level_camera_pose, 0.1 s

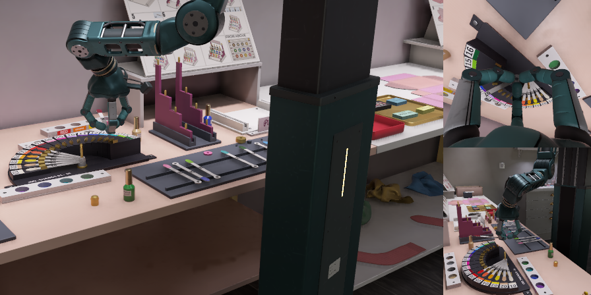R -255 470 1421, -4 100 5, -64 1 -77, 10, tips 0 -14 136, 11 6 137, -12 7 136. Base. Camera 564, 1 33 94, 100 -4 0
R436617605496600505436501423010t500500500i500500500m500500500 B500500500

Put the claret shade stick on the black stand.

R432617604496600503450501413000t500502498i498498498m503497497
